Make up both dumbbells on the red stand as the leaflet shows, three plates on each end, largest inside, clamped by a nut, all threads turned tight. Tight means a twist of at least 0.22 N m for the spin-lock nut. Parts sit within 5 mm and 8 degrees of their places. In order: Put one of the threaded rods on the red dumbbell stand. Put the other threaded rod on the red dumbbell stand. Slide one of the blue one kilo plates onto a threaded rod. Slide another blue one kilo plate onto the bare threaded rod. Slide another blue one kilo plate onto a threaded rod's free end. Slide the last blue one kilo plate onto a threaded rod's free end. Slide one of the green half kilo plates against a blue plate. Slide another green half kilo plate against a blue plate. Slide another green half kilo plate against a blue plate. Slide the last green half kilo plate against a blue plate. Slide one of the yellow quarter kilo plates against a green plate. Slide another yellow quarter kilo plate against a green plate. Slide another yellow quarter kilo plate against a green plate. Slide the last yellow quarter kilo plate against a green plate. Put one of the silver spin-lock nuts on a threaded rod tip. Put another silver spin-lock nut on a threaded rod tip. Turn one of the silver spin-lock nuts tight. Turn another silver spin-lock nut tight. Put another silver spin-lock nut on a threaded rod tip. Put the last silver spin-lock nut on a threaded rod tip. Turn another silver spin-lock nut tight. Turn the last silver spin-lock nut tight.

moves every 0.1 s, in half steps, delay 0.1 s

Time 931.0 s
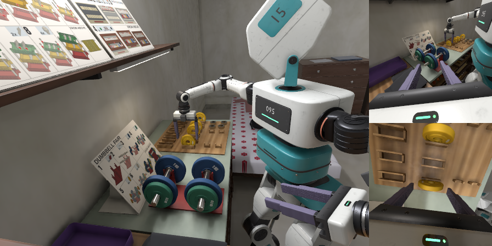C523 R486653543501600500596499473112e553579575 L545603358441530575579500562064e657573324

R500542500
R500524500
R500512500
hold
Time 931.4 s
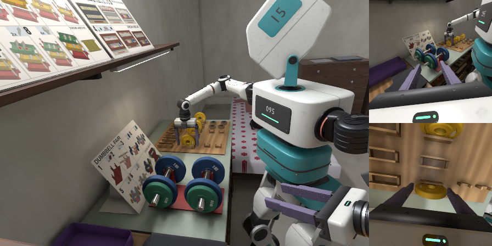C523 R486665543500600500596500473112e552580574 L545603358441530575579500562064e657573324

hold
R500498500500500500467
hold
hold
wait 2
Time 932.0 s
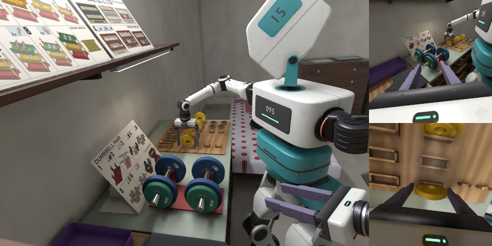C523 R486665543500600500596500473111e552580574 L545603358441530575579500562064e657573324

hold
hold
hold
R500480500
R500456500
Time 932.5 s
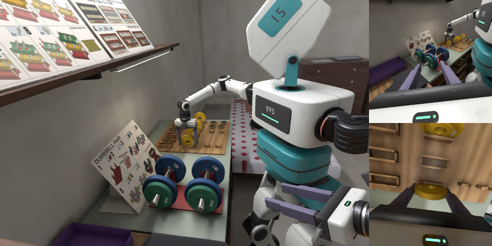C523 R486665543501600500596499473093e552580574 L545603358441530575579500562064e657573324

R497426494500500502500
R496408484
R489416459502500504500
R480436432503500508500
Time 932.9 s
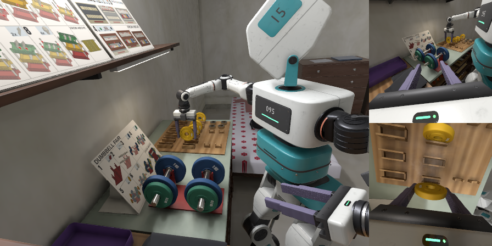C523 R485648541499600500596501473093e553579575 L545603358441530575579500562064e657573324

R474448414503500510500
R474454408503498510500
R473456404501498510500
R475456404501498512500
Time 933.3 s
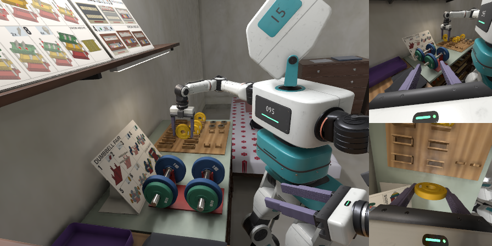C523 R480637522491600503596509474093e543579571 L545603358441530575579500562064e657573324

R475456404503500512500e431488455 Le500502500
R473454404503500510500
R473454404501498510500
R473456404501498512500
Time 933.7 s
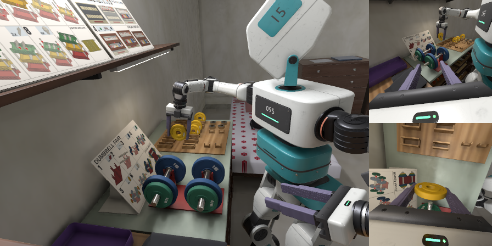C523 R474627501483598505595517475093e527577561 L545603358441530575579500562064e657573324

R473456406501500512500
R473454404501500512500
R473454404503498512500
R475456404503498512500e454466417
